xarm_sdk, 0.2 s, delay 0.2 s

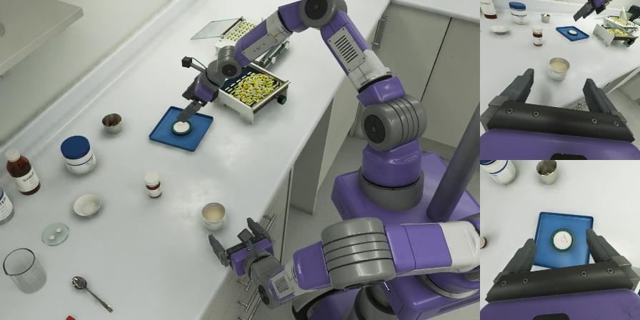R 440 -620 100, 59 -23 -77, -37 -93 0, 94. L 434 -135 96, 17 -92 -35, -98 -18 0, 94. Camera 598 475 1061, -19 -64 -74, -95 30 -1
right.set_servo_cartesian([440.2, -620.0, 99.8, -180.0, -39.6, -21.7])
right.set_gripper_position(848)
left.set_servo_cartesian([434.2, -134.9, 96.2, -179.6, -69.7, -79.7])
left.set_gripper_position(850)

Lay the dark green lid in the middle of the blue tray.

right.set_servo_cartesian([425.5, -614.1, 135.1, -179.8, -39.5, -21.6])
left.set_servo_cartesian([434.3, -135.0, 96.1, -179.7, -69.6, -79.7])
